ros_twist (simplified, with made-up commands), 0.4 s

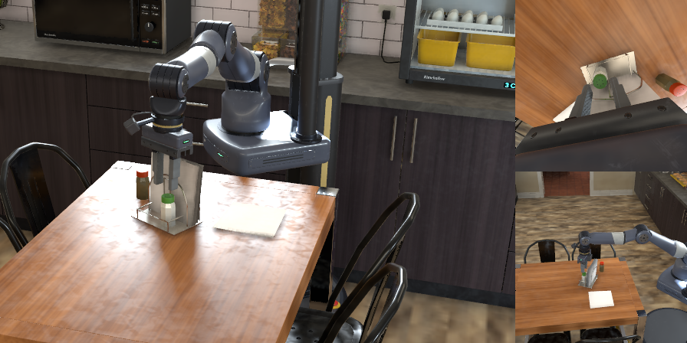R 489 523 110, 5 2 -100, 42 -91 1, 35. Camera 1037 2112 846, -40 -83 -39, -91 42 3

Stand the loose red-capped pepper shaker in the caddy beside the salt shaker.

twist: {linear: {x: 0.098, y: -0.174, z: 0.034}, angular: {x: 0.00, y: 0.00, z: 0.00}}
gripper: {position: 0.035}
